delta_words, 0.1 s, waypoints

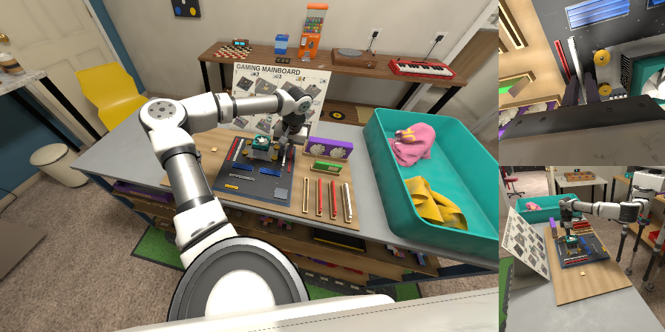R 143 482 462, 0 100 0, -97 0 25, 14. Base. Camera 1369, 0 77 63, 100 0 0

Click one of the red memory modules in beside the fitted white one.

R up 12 tipaway 0 B500500500
